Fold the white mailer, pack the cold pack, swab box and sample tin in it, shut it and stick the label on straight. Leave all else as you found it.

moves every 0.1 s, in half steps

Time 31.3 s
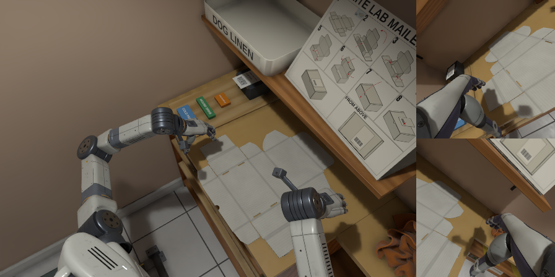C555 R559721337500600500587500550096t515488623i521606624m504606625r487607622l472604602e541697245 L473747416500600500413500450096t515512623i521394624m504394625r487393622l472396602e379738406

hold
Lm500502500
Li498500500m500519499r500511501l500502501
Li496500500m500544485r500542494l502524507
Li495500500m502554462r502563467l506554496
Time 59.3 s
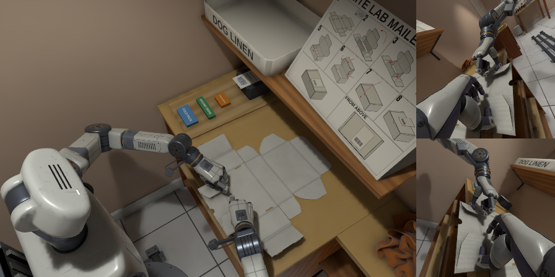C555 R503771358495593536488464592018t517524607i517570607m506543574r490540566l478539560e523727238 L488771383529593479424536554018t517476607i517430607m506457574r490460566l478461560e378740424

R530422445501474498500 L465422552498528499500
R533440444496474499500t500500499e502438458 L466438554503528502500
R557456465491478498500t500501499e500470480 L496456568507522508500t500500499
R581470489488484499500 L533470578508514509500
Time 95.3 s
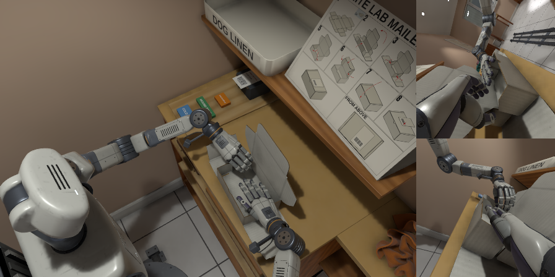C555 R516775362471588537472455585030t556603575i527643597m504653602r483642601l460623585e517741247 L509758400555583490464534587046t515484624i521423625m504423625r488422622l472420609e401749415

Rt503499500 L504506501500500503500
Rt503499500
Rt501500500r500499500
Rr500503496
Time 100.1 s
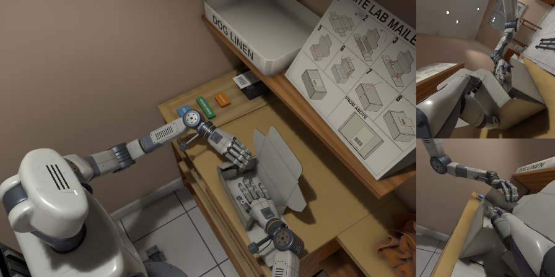C555 R516776361471588538472455585029t552605574i527643597m504653602r483642601l460623585e517741246 L508753400566571475464559572077t520496625i521404626m504404625r488404622l472405607e396755409

Rt499500500 L511504496503502502500t496495500i499504501m500502500
L509510502505502504500t496489500i500507501m500503500r500501500
L506512505506500505500t498487500m500504500r500501500
L504512505509500505500t499488500i500505500m500504500r500501500l500502501
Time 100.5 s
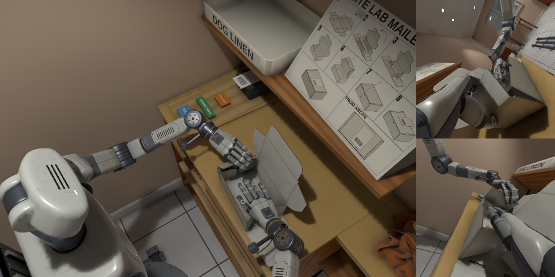C555 R516776361471588538472455585028t552605574i527643597m504653602r483642601l460623585e517741246 L508754400564574477463555575069t517493625i521409626m504408625r488406622l472407608e397754410

L504512505509500505500t499488499i500505500m500504500l500503501
L505514504511500506500i500505500m500503500r500503500l500503501
L503514502511500506500t499488499i500506500m500503500l500503501
L504516501517500508500t500487499i500506500m500504500r500503500l500503500e498486516
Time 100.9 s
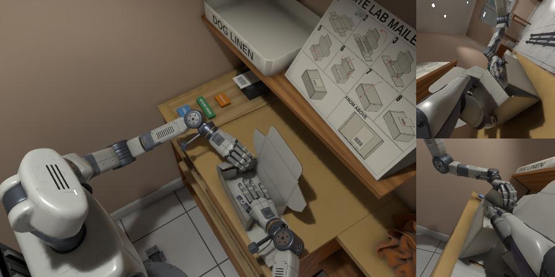C555 R516776361471588537472455585028t552605574i527643597m504653602r483642601l460623585e517741247 L508756400561577483461548578064t516491625i521412626m504412625r488407622l472411609e397753412

L507518498521500511500t500486499i500506500m500504500r500503500l500504500
L508516496520500510500t501486499r500504500
hold
L508510499503506502500t502487499r500504500
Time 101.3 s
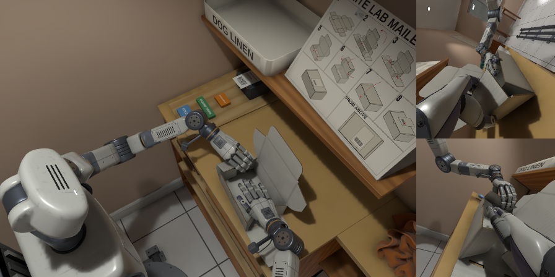C555 R516776361471588537472455585028t552605574i527643597m504653602r483642601l460623585e517741247 L508757400557582492458537583060t515490624i521414626m504415625r488408621l472415609e397750415

L510516500505514504500
L512516501506514505500r500504500
L510514500r500504500
L507508500502504501500
